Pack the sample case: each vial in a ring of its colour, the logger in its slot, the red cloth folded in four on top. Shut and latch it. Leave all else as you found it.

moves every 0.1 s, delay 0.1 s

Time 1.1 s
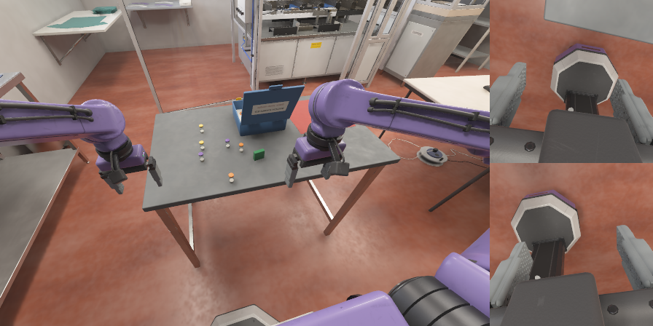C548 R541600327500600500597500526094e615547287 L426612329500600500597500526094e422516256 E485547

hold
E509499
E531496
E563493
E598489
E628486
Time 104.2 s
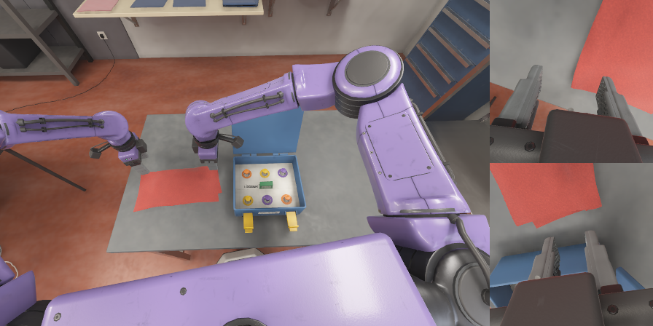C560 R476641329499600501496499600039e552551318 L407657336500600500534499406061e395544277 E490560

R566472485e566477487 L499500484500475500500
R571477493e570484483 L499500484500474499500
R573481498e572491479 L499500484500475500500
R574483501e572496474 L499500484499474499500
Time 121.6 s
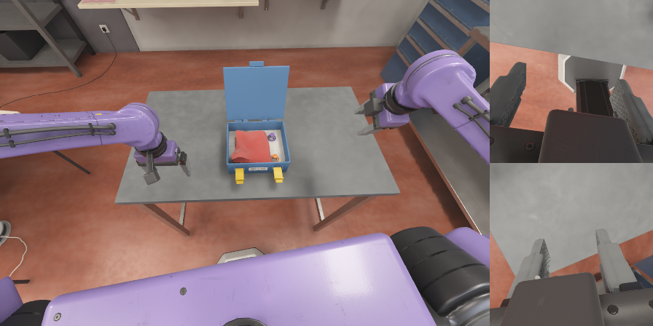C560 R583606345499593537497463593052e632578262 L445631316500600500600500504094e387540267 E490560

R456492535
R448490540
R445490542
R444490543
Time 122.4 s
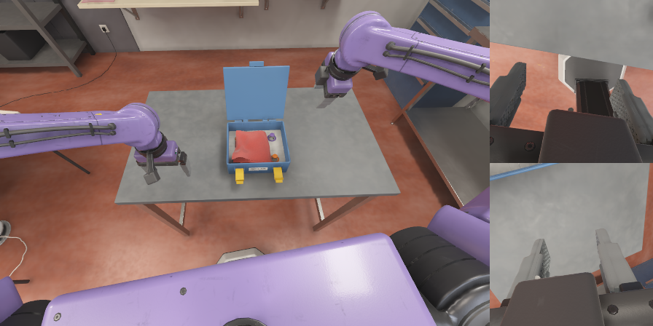C560 R552600370500593536497464593052e611542293 L445631316500600500600500504094e387540266 E490560

R442490544
R442490544
R442489544e438497535
R442490544e436503532
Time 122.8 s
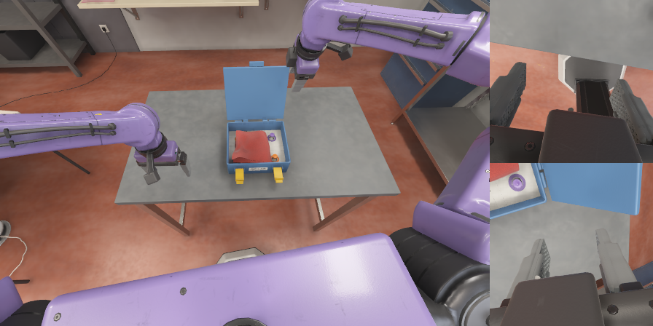C560 R534597383499593536496464593052e591537306 L445631316500600500600500504094e387540266 E490560

R443491543e434509529
R448495541e434514525
R455501538
R469514532
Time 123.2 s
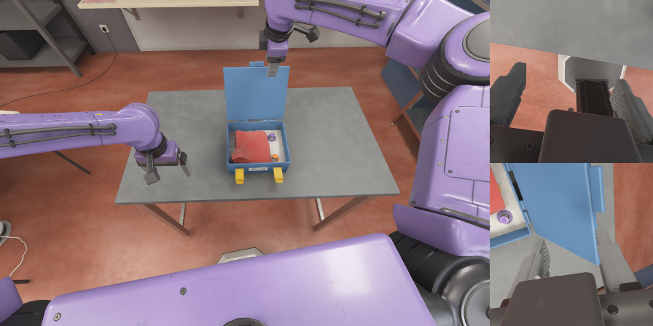C560 R517594397499593536496464593052e570541314 L445631316500600500600500504094e387540266 E490560

R482526525
R493531518
R498529512
R501518500
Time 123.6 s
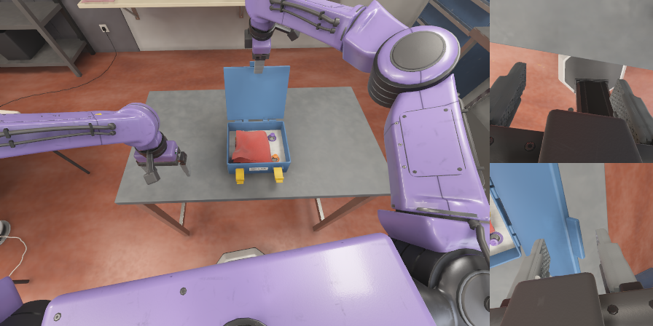C560 R511600404499593537496463593052e562546317 L445631316500600500600500504094e388540266 E490560

R501506485
R501496471501500500500e528482492
R501492461502500500500e533477488
R502491455502500500500e535476485
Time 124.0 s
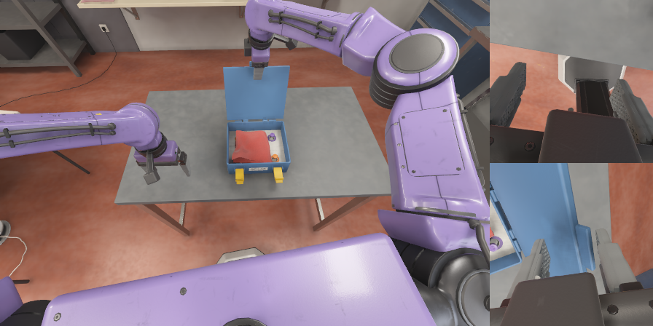C560 R511604402499593537496463593052e564546316 L445631316500600500600500504094e387540266 E490560

R502493451502500500500e533476483
R502496450502500500500
R502498451502500500500
R502501454503500500500
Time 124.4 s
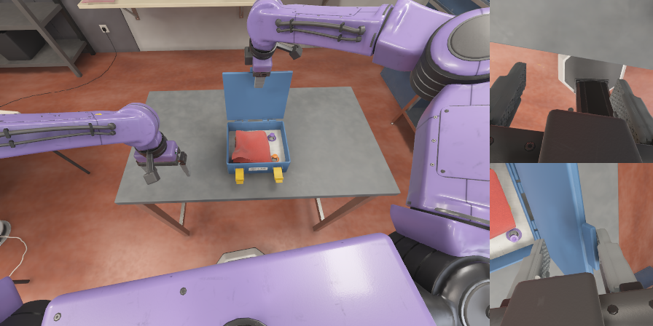C560 R511601388499591541497459591053e575538312 L445631316500600500600500504094e387540266 E490560

R502504456503500500500
R502508460503500500500e517490487
R501512462503500500508e514493490
R501518464504500500500
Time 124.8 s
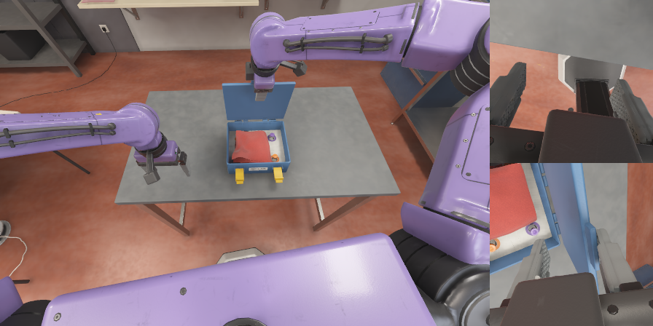C560 R512602373498590544496456590052e582532306 L445631316500600500600500504094e387540266 E490560

R501524463504500500509
R501531462505500500500
R501537461505500500508e501500499
R501544462506500500500e497504504
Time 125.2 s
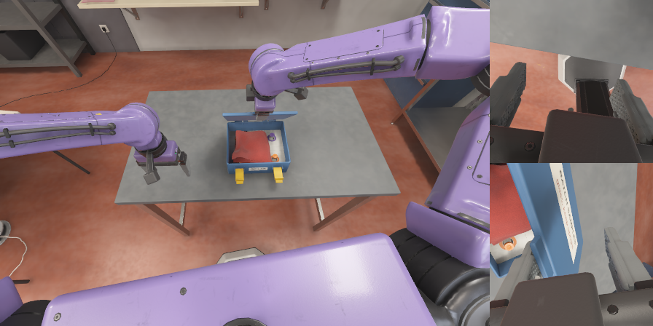C560 R512609362498587549497451587069e585530304 L445631316500600500600500504094e387540266 E490560

R501549463505500500500e492508509
R501552468505500500500e487512514
R501553472504500500500
R501548477
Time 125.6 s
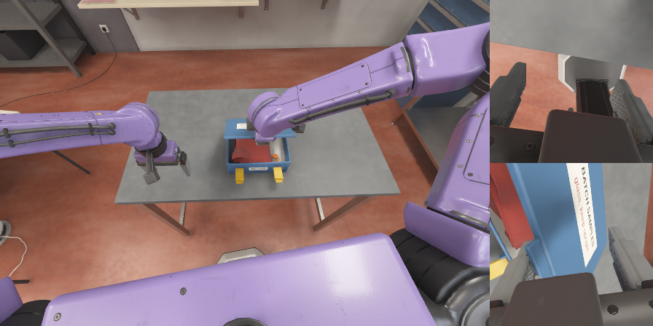C560 R513623350498584554497446584078e583532306 L445631316500600500600500504094e387540266 E490560

R501542482
R501534486
R501529489
R500524493
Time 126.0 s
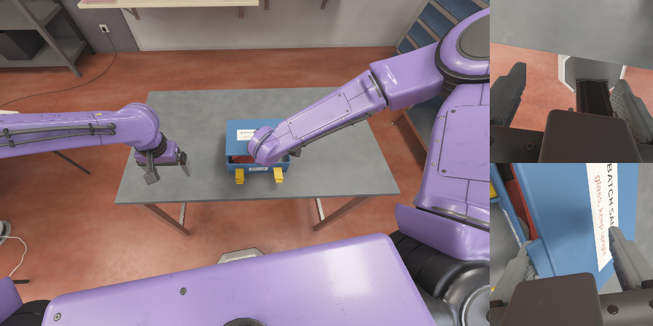C560 R513639343498583556497444583078e576538312 L445631316500600500600500504094e387540266 E490560

R500520496e496515508
R500517498e498513507
R500513498
R500508491
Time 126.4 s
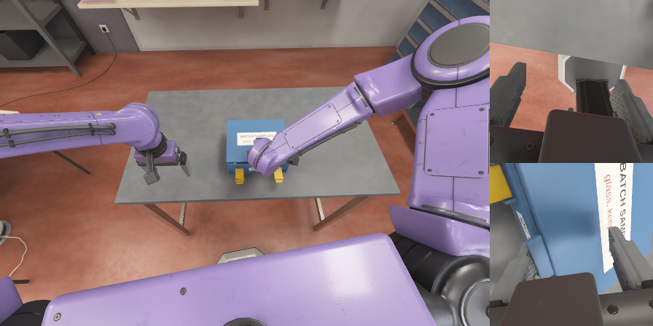C560 R513646342498583556497444583078e575543314 L445631316500600500600500504094e387540266 E490560

R500502481
R500493467
R498487458498500499500
R494489454494502495500e480486497
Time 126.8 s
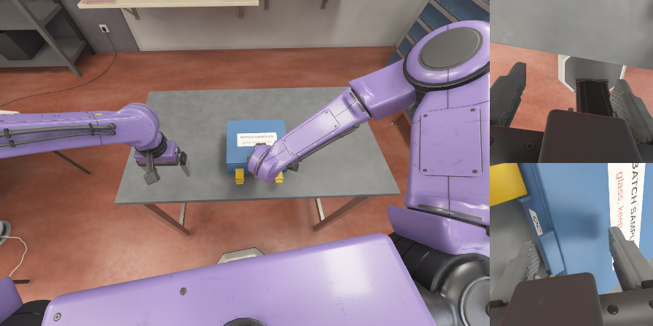C560 R513647337498583556497444583078e574542314 L445631316500600500600500504094e387540266 E490560

R489496455488505490474e467489499
R485504458484507486500e457496502
R480510461482507485460
R472517466485506488460
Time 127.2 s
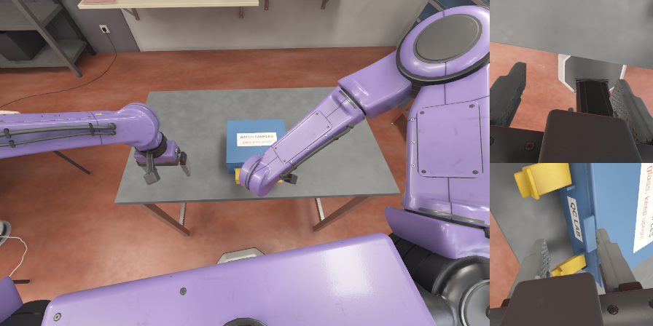C560 R510644323507587548496452588052e565538314 L445631316500600500600500504094e387540267 E490560

R466524473489504492477
R466525482
R471523490
R482515495e481516502
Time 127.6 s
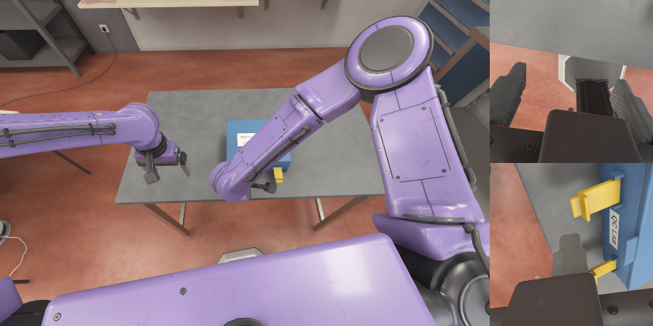C560 R501651314519592535496465593000e548543314 L445631316500600500600500504094e387540266 E490560

R491508498
hold
hold
hold
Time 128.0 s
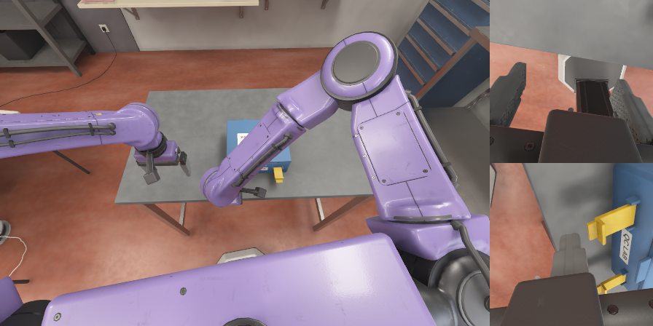C560 R497654312520592535496465594000e543547315 L445631316500600500600500504094e387540266 E490560

hold
R499509500
R498517502
R498520507
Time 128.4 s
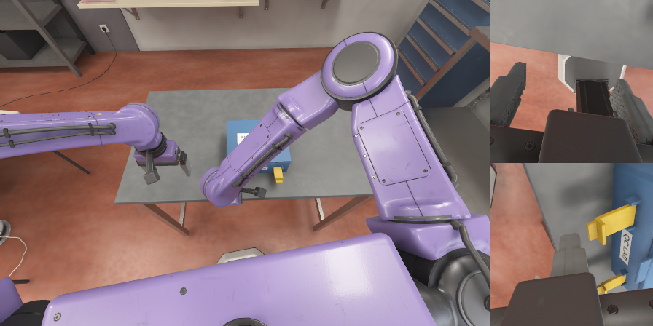C560 R497655312519592535496465594000e543547315 L445631316500600500600500504094e387540266 E490560

R499515512
R499502514
R500489513e510495501
R500479513e513489500
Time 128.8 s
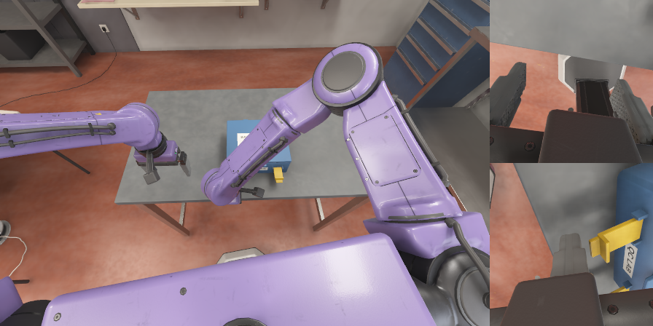C560 R496660316519592534496466594000e543550316 L445631316500600500600500504094e387540266 E490560

R500475513e515487499
R500475517
R500478521
R500483523
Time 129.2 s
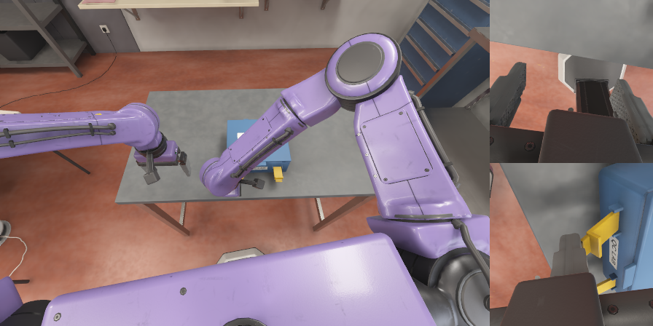C560 R496652320519592534496466594000e547546316 L445631316500600500600500504094e387540267 E490560

R500487524
R500490520
R500492517
R500495511
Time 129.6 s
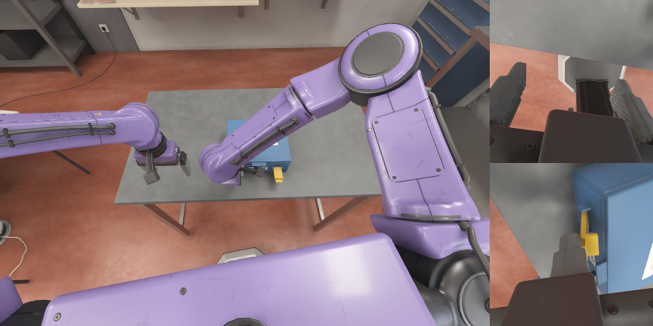C560 R496648325519592534496466594000e550544315 L445631316500600500600500504094e387540266 E490560

R500498505
R501501492e500501501
R504504479e497500500
R518507470e505498500
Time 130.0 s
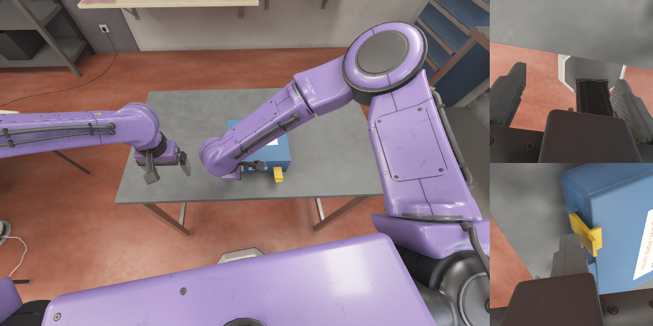C560 R496647328519592535496465594000e550544315 L445631316500600500600500504094e387540266 E490560

R534510468
R551511473
R561512478e536492499
R566513483e543497499
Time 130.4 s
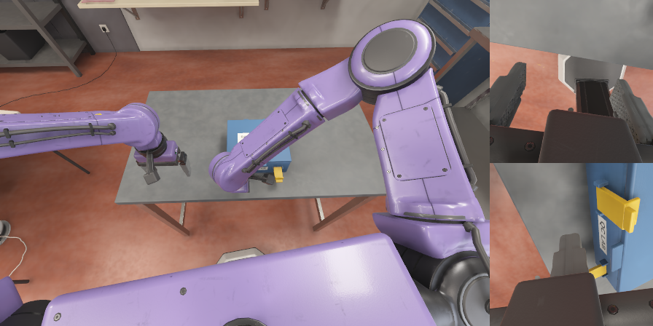C560 R504650319519592535496465594000e554543315 L445631316500600500600500504094e388540266 E490560

R565516486e545502500
R555520491e537508501
R542523496e527513502
R526522504
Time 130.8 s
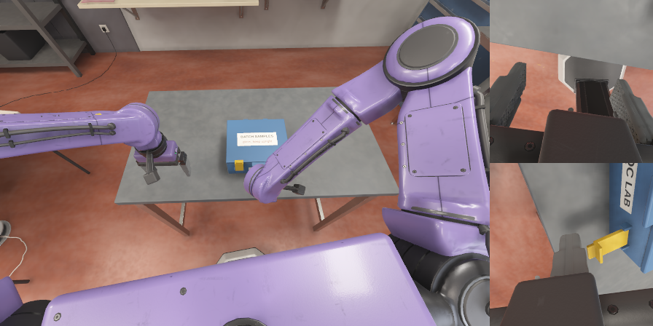C560 R524655314519592535496465594000e567542315 L445631316500600500600500504094e387540266 E490560

R514516511
R505502515
R501489514
R500479513
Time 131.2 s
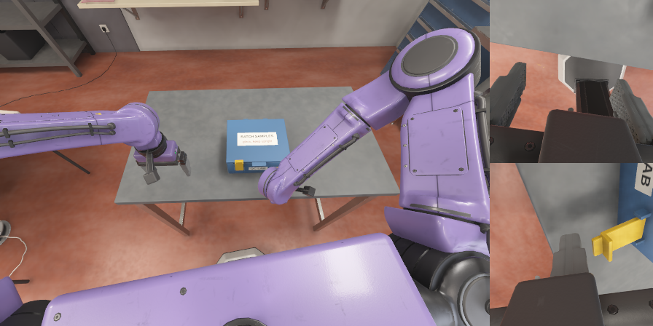C560 R531660316519592534496466594000e572546316 L445631316500600500600500504094e387540266 E490560

R499476513
R499475516e514485490
R499478521
R499482524
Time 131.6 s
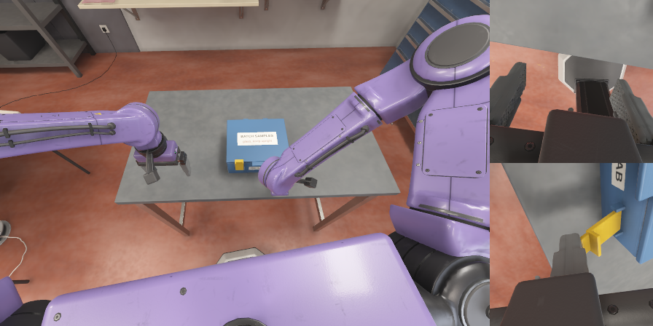C560 R531652321519592534497466594000e577539313 L445631316500600500600500504094e387540267 E490560

R499487526
R499491522
R499492517
R500495511
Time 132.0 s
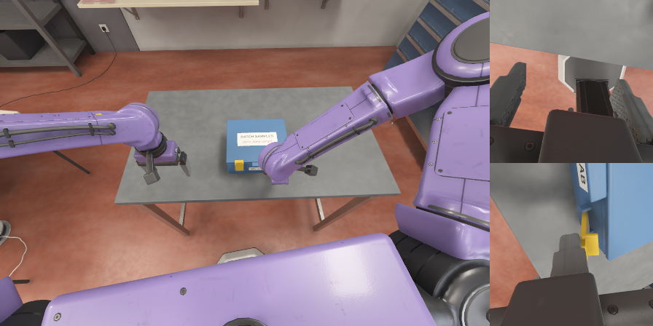C560 R531648327519592534496466594000e580538310 L445631315500600500600500504094e387540266 E490560

R500496505
R500494494
R502489486
R512478486e519486485
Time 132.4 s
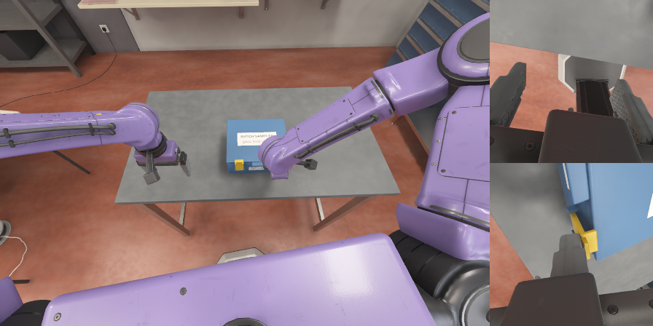C560 R531646329519592535496466594000e580537310 L445631316500600500600500504094e387540266 E490560

R523469493500500500540e536484475
R534463504500500500540e552487466
R542462514500500500540e559493459
R547466522500500500540e561501456
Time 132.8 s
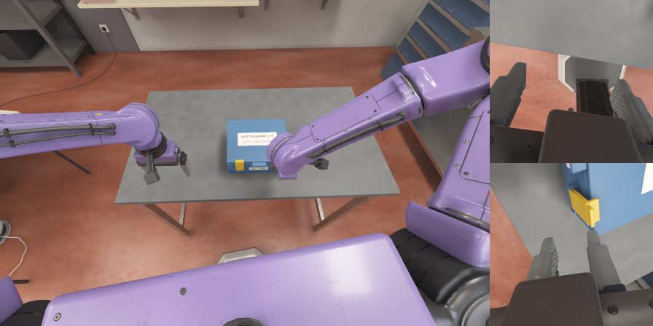C560 R536638326519592535496465594040e589532304 L445631316500600500600500504094e388540266 E490560

R550470526499500499535e559510456
R550475527
R548479525
R540485520
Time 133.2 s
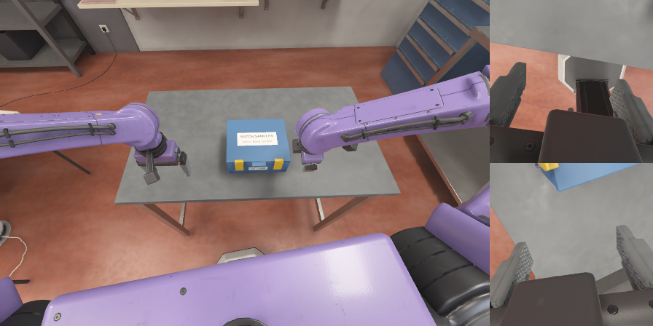C560 R551628334519592534496466594093e608534290 L445631316500600500600500504094e387540266 E490560

R530489515
R518494510
hold
R503499502
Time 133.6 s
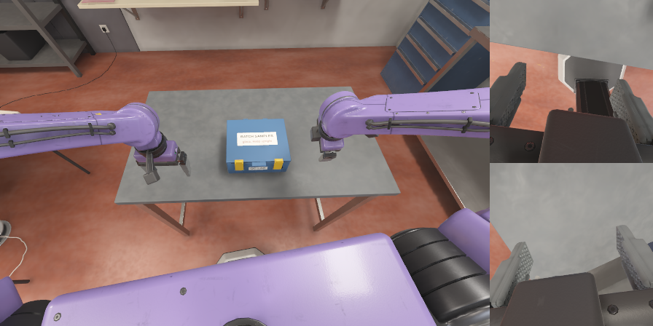C560 R562623339519592534496466594093e617539281 L445631316500600500600500504094e387540266 E490560

hold
hold
hold
hold
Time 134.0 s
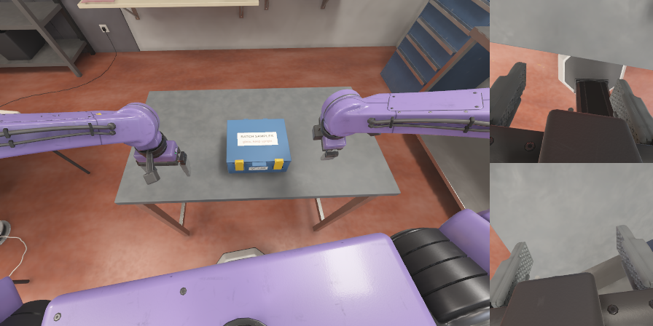C560 R563623340520592534496466594093e618539281 L445631316500600500600500504094e387540266 E490560

hold
hold
hold
hold
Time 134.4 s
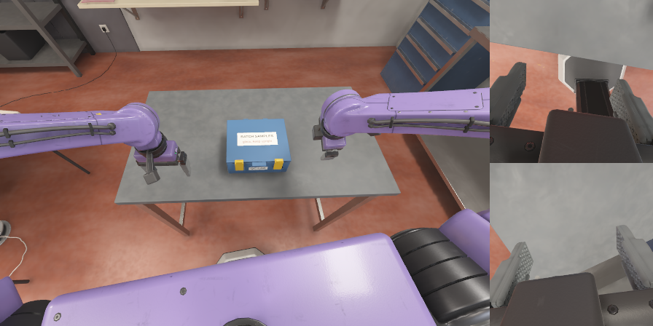C560 R563623340520592534496466594093e618539281 L445631316500600500600500504094e387540266 E490560

hold
hold
hold
hold
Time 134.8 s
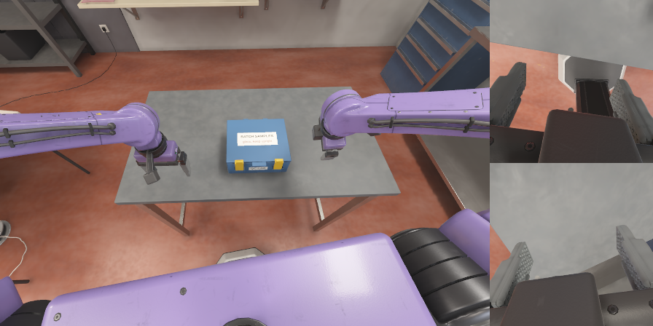C560 R563623340520592534496466594093e618539281 L445631316500600500600500504094e387540266 E490560

done
